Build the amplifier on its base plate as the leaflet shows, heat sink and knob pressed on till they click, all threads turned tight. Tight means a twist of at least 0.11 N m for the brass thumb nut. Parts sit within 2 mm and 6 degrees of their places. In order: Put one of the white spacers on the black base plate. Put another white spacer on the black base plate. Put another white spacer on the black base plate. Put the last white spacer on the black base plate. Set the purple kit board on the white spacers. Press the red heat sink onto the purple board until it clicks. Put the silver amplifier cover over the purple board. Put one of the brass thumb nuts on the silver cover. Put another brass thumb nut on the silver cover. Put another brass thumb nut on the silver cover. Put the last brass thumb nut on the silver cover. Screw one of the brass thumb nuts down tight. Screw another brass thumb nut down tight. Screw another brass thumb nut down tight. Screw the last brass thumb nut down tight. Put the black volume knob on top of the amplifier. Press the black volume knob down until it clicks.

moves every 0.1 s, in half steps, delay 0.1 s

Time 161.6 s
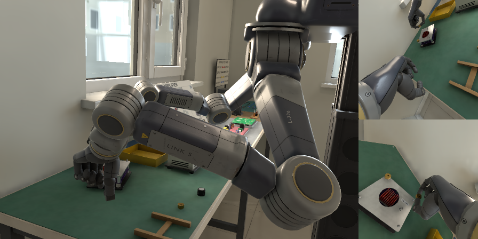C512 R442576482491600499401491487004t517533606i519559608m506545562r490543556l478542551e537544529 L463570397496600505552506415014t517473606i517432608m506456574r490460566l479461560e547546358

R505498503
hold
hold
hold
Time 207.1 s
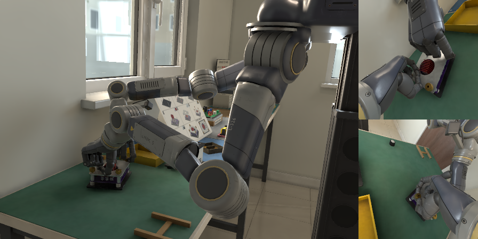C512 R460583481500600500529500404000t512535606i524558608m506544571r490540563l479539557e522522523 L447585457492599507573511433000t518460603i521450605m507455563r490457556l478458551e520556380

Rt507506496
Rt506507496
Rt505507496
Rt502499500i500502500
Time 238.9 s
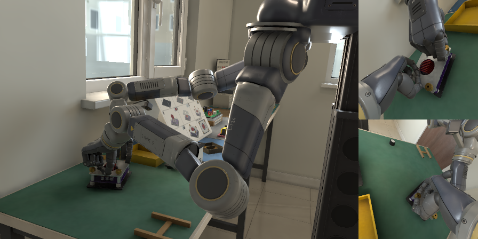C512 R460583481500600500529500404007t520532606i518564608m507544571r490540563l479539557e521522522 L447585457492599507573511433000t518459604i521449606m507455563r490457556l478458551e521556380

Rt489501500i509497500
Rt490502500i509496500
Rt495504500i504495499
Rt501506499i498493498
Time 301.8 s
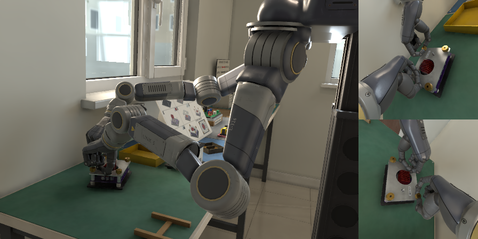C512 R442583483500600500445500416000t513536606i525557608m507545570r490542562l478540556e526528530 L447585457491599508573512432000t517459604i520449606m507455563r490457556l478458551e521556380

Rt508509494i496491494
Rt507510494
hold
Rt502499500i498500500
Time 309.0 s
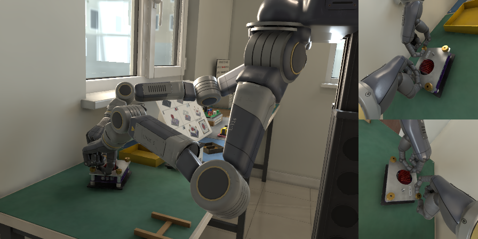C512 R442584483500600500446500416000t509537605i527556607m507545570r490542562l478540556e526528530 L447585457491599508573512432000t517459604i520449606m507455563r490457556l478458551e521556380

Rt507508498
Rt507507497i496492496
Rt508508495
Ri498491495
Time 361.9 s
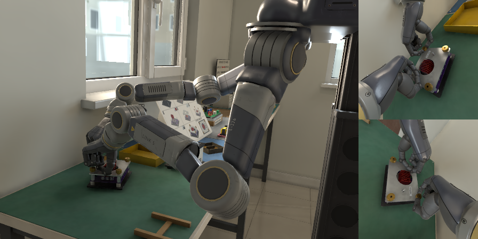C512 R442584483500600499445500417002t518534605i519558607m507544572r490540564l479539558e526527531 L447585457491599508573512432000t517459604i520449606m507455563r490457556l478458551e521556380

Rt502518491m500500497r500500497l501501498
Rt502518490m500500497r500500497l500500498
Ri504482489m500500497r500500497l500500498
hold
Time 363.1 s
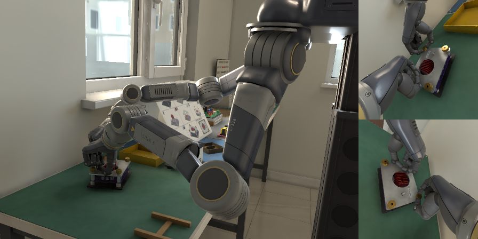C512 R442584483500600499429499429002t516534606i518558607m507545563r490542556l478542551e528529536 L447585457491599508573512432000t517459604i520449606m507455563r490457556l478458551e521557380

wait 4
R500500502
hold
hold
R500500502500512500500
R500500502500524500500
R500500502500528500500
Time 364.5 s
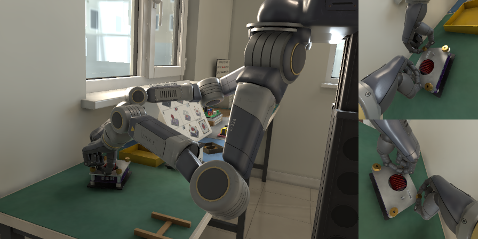C512 R442584483499600499416499445002t514535605i519558607m507545563r490542556l478542551e530530538 L447585457491599508573512432000t517459604i520449606m507455563r490457556l478458551e521557380

Rt507518489i504483490r499501500
R498498502500502500500
R497500504500510500500
R499500504500518500500
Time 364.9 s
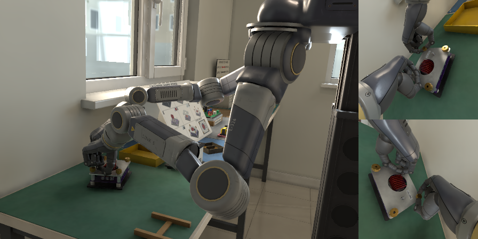C512 R442584483499600499414499448002t515534606i518558607m507545563r490543556l478542551e530530538 L447585457491599508573512432000t517459604i520449606m507455563r490457556l478458551e521557380

R500500502500522500500
R500500502500522498500
R500500502500514498500
hold
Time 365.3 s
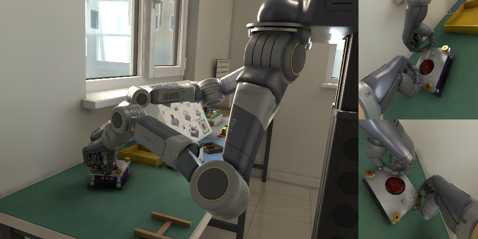C512 R442584483500600499408499460002t515535606i518558607m507545563r489543556l478542551e530530538 L447585457491599508573512432000t517459604i520449606m507455563r490457556l478458551e521557380

R498500502500502500500
hold
R500500502500504500500
R500500502500512500500
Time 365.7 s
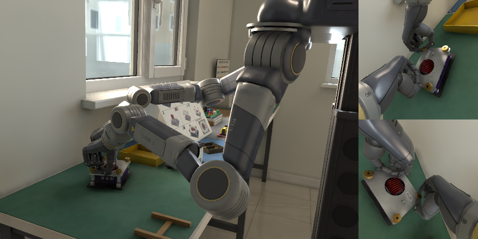C512 R442584483499600499408499462002t515535606i518558607m507545563r489543556l478542551e530530538 L447585457491599508573512432000t517459604i520449606m507455563r490457556l478458551e521557380

R500500502500522500500e496494499
R500500502502528500500
R499500504502526500500
R500500502500516500500
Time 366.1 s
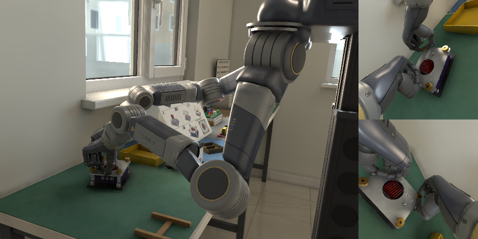C512 R442584483499600500402499478002t515535606i518558607m507545563r489543556l478542551e530530538 L447585457491599508573512432000t517459604i520449606m507455563r490457556l478458551e521556380

hold
R498500502500502498500t507519488
hold
hold
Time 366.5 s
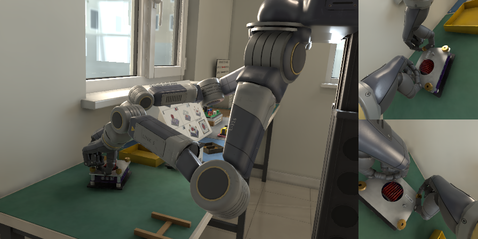C512 R442584483499600500402499481002t515535606i518558607m507545563r489543556l478542551e530530538 L447585457491599508573512432000t517459604i520449606m507455563r490457556l478458551e521556380

R500500502500510500500
R500500502500520500500
R500500502500524498500
R500500502500522498500
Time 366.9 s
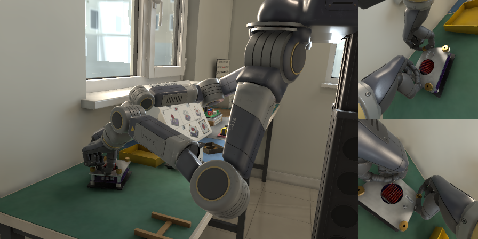C512 R442584483499600499400499492002t515535606i518558607m507545563r489543556l478542551e529530536 L447585457491599508573512432000t517459604i520449606m507455563r490457556l478458551e521556380

R499500504500514500500
hold
hold
R500500500500500500500
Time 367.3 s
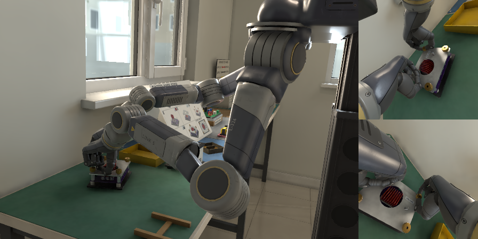C512 R442584483499600499400499498002t514535606i518558607m507545563r489543556l478542551e529530536 L447585457491599508573512432000t517459604i520449606m507455563r490457556l478458551e521556380

Rt509519487i504484490
hold
hold
R500500500500500500500
hold
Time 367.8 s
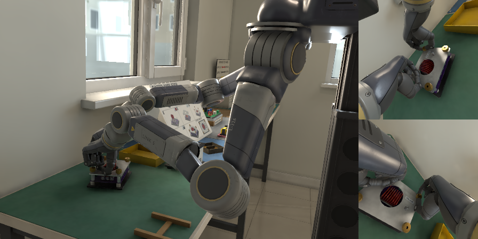C512 R442584483498600499400498497002t515535605i518558607m507545563r489543556l478542551e530531536 L447585457491599508573512432000t517459604i520449606m507455563r490457556l478458551e521556380

hold
Lt502496500
Rt508519489i503484491 Li501505499
Rt504509495i501492496
Rt500500499i500499500 L503526496i501506499
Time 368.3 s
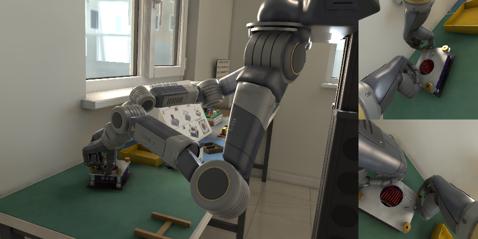C512 R442584483498600499400498497002t515535606i519558608m507545563r489543556l478542551e530531536 L447585457491599508573512432000t517459604i520449606m507455563r490457556l478458551e521556380

Rt500498500i499501500
Rt501497501i500502500
Rt501496501i500503499
Rt501493499i499507499m500499503r500499502l501499502
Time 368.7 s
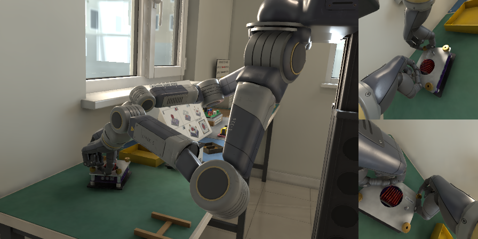C512 R442584483498600499400498497006t514532606i518561608m507545563r489543556l478542551e529530536 L447585457491599507573511433000t518459604i521449606m507455563r490457556l478458551e521556380

Rt502494500i499507500m500499507r500499504l500499503
Rt502498500i499504500m500498507r501497505l500499503
Rm500500506r500499506l501498505
Rt501501500m500500505
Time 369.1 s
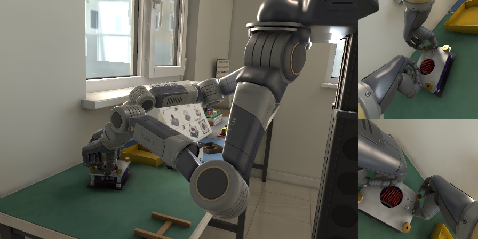C512 R442584483498600499400498497014t516526606i517567607m507543570r490540561l478541554e529530536 L447585457491599507573511433000t518459604i521449606m507455563r490457556l478458551e521556380

Rr500501503l500500503
Rr500500502l500500502
hold
Rr500499501
Rt500501500l501500501
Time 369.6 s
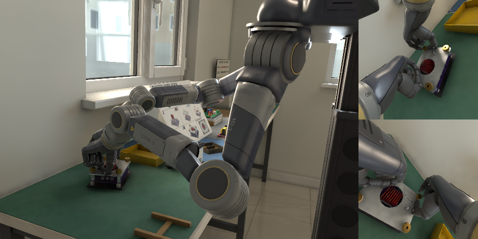C512 R442584483498600499400498497013t517527606i517567607m507543574r490540565l478539559e529530536 L447585457491599507573511433000t518459604i521449606m507455563r490457556l478458551e521556380

R500490500t501505500i501495500 L504518499t500498500i499504499m500500501r500500501l500501501
R500474502500500498500 L504508499t500505503i498497501m500501505r500501504l500500503
R502470502500492500500i500495500 L504504499t500512503i498488502m500501508r500502508l501502507
R506478499500480502500i500495500 Lt500512502i497484502m500499507r500502507l501502507
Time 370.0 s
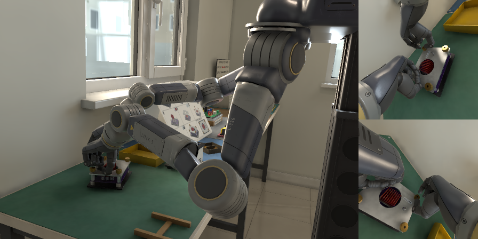C512 R442580483499600499400499495006t518531606i518562607m507543574r490540566l479539559e529529537 L447585457493600506573510432000t517461604i519445606m507456568r490459560l478459554e520556380

R511488498500472502500t500501500 Lt500513503i497485502m500500506
R513494497499468504500t500502500i501495500 Lt500512504i498489501m500501504r500500502l500501502
R513498497499466504500t500503500i501495500 Lt500511504r500500502
R513498497499466504500t500504500i501495500 Lt500511504i500499500
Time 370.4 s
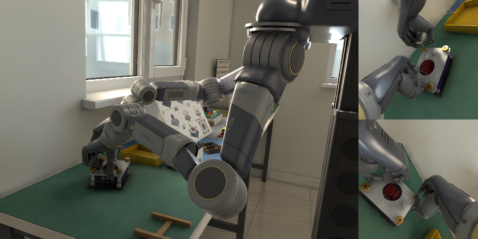C512 R444578483497600499404497471001t518534606i519556608m507543574r490540566l479539559e532530541 L447584457492600506573510432013t517471604i517429608m507456574r490460565l478461559e520556380

R511500496499468504500i500495500e509498516 L503496496t500509503i500503500
R511500496497468504500t500503500i500496500 L503478496t500508503i500504500
R511500496497466504500t500503500 L498468500500492500500
R513502497498466502500 L494470501498480498500t500497500
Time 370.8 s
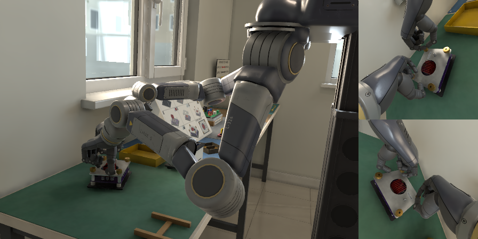C512 R446578481495600496415494448000t518538607i519552608m507543574r490540566l479539559e534530544 L447580456493600506575509434020t517479607i517432608m507456574r490460566l478461559e518555379

R513506499498470502500t499504500 L490480500497472495500t500494499
R513510499497472504500t499505500 L488488500495468495500
R511514498498476502500t500502498i500497498 L486494497495466495500
R506518499500484502500t501502498i501496498m500500498r500501498l500500498 L486496497497466495500
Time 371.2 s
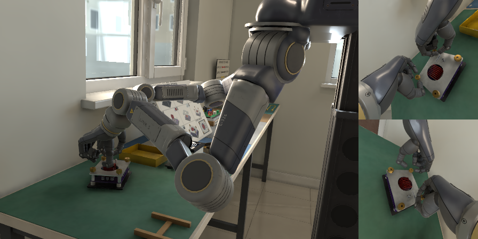C512 R448580481494600494427491432000t517540607i519552608m507543574r490540566l479539559e535532544 L444577456496600502587505450015t517474606i517433608m507456574r490460566l478461559e514554382

R504516499m500500497r500500497 L488498498497468495500e472492517
R504506501500498500500m500500497r500500497l500500497 L490500498497472495500e472490515
Ri500498499m500500497r500500497 L492508498497478495500
Rr500501498l500501498 L494516499498486498500
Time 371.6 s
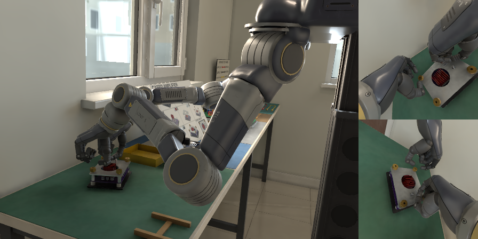C512 R448583481494600493431491429000t518540606i519551608m507543570r490540562l479540556e535533543 L441578455500600499596499474014t517474606i517433608m507456574r490460566l478461559e508553387

Rm500501498 L500516500500494500500
Rr500501499 L502508500500498500500
Rt500502499
hold
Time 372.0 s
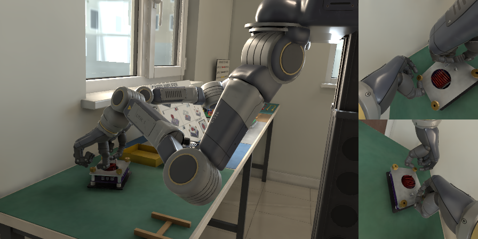C512 R448583481494600493431491429000t517540606i519551608m507544568r490541561l478541555e535533543 L441580455501600499597499477014t517474606i517433608m507456574r490460566l478461559e509554388

hold
L504498501
hold
R506498499
Rt500501499i500499499
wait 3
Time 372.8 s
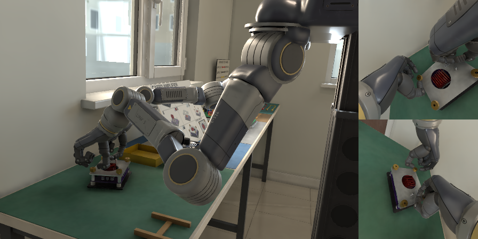C512 R449583481494600493431491429000t517539606i519551608m507544568r490541561l478541555e535533544 L441580455501600499597499477014t517474606i517433608m507456574r490460566l478461559e509554388

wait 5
R502504500
R502512500
R502516500
R502518500t500502499
R504522501t501504498i501497498
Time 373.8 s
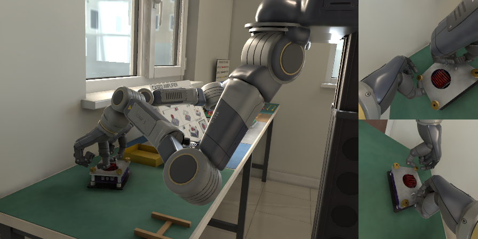C512 R449584481494600493431491429000t517539605i519551607m507544568r490541561l478541555e535534543 L441580455501600499597499477014t517474606i517433608m507456574r490460566l478461559e509554388

R504526501t501506498i501495498m500500498r500501498l500500498
R504528501t501507499i501494498m500500497r500500497
Rr500501497l500501498
Rm500500497r500501498l500501498
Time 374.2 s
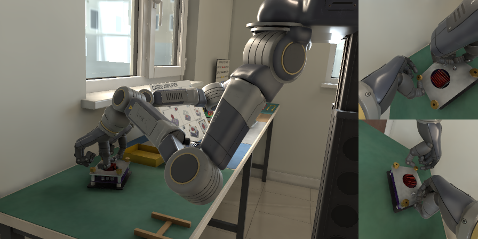C512 R449585481493599492430490429000t518540604i520551606m507544566r490542558l478541553e536535543 L441580455501600499597499477014t517474606i517433608m507456574r490460566l478461559e509554388

Rr500501498 L498500500
Rm500501498
Rl500500499
hold
L498502498t500502500i500501500
Rt501506499 L496508497502500500500t500499499i501504499m500500499r500500499l501500499
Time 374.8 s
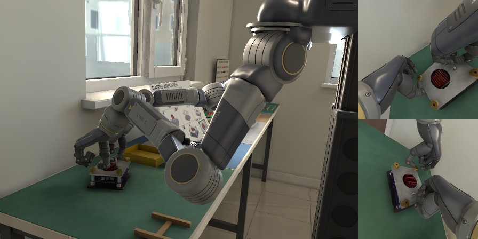C512 R449585481493599492430490429000t517540604i520551606m507545563r490543556l478542551e536535543 L441580455501600499597499477014t517474606i517433608m507456574r490460566l478461559e509554388

L496514497t500501500i500501500m499500500r500500499l501500500
L498514498t500498499i500502499m500500499
L498510498t500499500i499498500m500500501r500500501l500500501
L498504500i500499500
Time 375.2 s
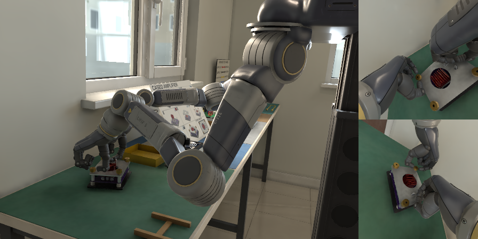C512 R449585481493599492430490429000t517540604i520551606m507545563r490543556l478542551e535535543 L441583455501600500597499476013t517473606i518435607m506457573r490460565l479461559e511555388

Lt500500501
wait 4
L498502500
L496502499
hold
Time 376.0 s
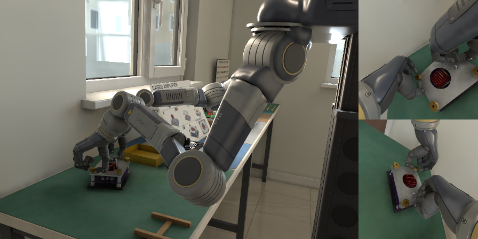C512 R449585481493599492430490429000t517540604i520551606m507545563r490543556l478542551e535535543 L440583455500600500597499477013t517473607i518434607m506457574r490460566l479461560e510555388

hold
hold
Lt500495500i500505501
hold
Li501505500
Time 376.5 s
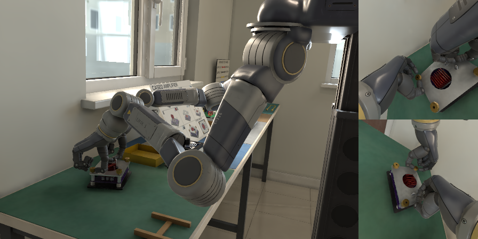C512 R449585481493599492430490429000t517540604i520551606m507545563r490543556l478542551e535535543 L440583455500600500597499477008t517470607i518437608m506457574r490460566l479461560e510555388

Lt501502500i501506500
Li501506500
Li500505500
Lt500499499i500501499
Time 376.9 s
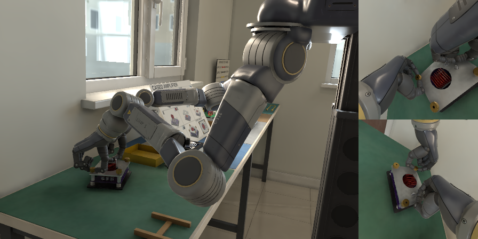C512 R448585481493599492430490429000t517540604i520551606m507545563r490543556l478542551e535535542 L440583455500600500597500477007t518472607i518443609m506457574r490460566l479461560e510555388

Lt500496498i501503497m500500498r500500498l500500499
Lt500494497i501505496m500500497r500500497l501500497
Lt500494498m500500497r500500497
Lt500495498i501507497m500500497r500500497l501499497
Lm500500497r500500497
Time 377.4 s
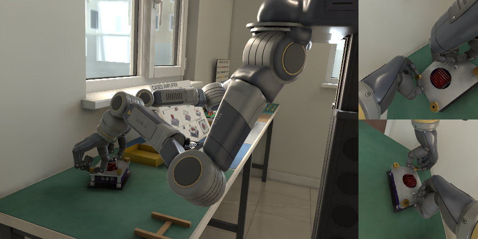C512 R448585481493599492430490429000t517540604i520551606m507545563r490543556l478542551e535535542 L440583455501600500597499477004t518468606i518443608m507456571r490460563l479461557e510555388

Lm500500497r500500497l500500498
L500500500500498500500i501507497m500500497r500500497l500500498
hold
Lm500500497r500499497l500499498
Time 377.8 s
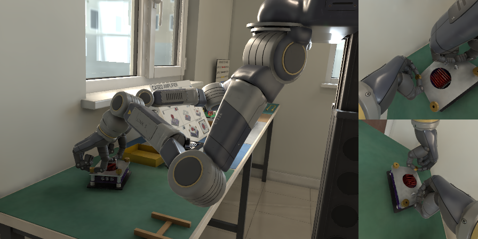C512 R448585481493599492430490429000t517540604i520551606m507545563r490543556l478542551e535535542 L440583455500600500597500477003t518467607i518443608m507456567r490460560l479460554e511555388

hold
Lm500500497l500499498
Lm500499498r500499498
hold
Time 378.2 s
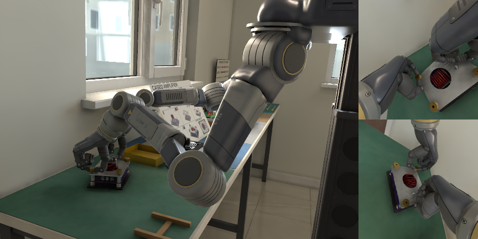C512 R448585481493599492430490429000t517540604i520551606m507545563r490543556l478542551e535535542 L440583455500600500597500477004t518467607i518443608m507456564r490459557l478459551e511555388

hold
Lm500499499r499498499l500499499
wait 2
Lt501496498i501502498m500501502r500501501l500501501
Lt500502500i500496500m500501503r501502502l501501502
Li500496500r501501503l501501503
Lt501502499m500500502
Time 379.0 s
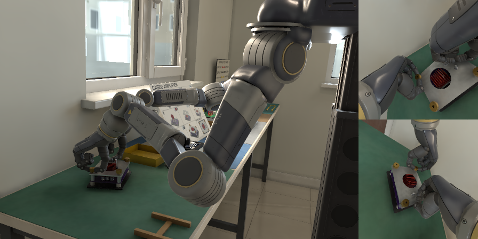C512 R448585481493599492430490429000t517540604i520551606m507545563r490543556l478542551e535535542 L440583454500600500597500477006t518469607i518440608m507456565r490458557l478459552e511555388

Lt501501500m500500502r500500502l500500502
Lm500500502
Lt501499500m500500502r500501502
Lt501497499i500504499l500500501
Lt500493498i501508498m500500501
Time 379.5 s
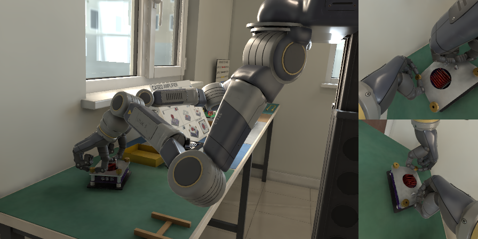C512 R448585481493599492430490429000t517540604i520551606m507545563r490543556l478542551e535535542 L440583455500600500597500477008t519470607i518438608m507456568r491459560l478459554e511555388

Lt500490497i501510497m500500501
Lt498491497i501509497
Ll501501501
L498502500i502508497m500500501r500500501
L498502500t499491496i503508496
